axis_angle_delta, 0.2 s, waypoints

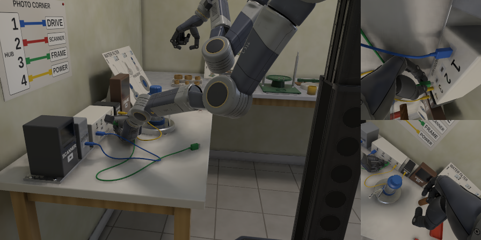R 393 -281 309, 0 0 -100, 100 0 0, 17, tips 17 24 106, 17 70 107, 6 44 74, -10 40 66, -21 39 60. L 619 -88 50, 65 -76 -2, 3 -1 100, 5, tips 13 -34 125, 24 -53 126, 9 -55 126, -10 -43 56, -22 -42 50. Base. Camera 258 886 433, 12 -93 -33, -99 -13 2

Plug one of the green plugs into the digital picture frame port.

right position: 0.0 0.0 0.0; rotation: -0.27 -0.54 -0.80 0.5; gripper: 1.6; thumb: 0.0 0.0 0.0; index: 0.0 -0.1 0.0; middle: 0.0 0.0 0.0; ring: 0.0 0.0 -0.1; little: -0.1 0.0 0.0
left position: 0.5 0.2 -0.1; rotation: 0.01 0.98 0.19 5.3; gripper: 0.0; thumb: 0.4 -2.6 -1.0; index: -0.3 1.3 -0.6; middle: -0.4 1.5 -0.7; ring: 0.0 0.1 0.1; little: 0.0 0.0 0.0
base: 0.0 0.0 0.0
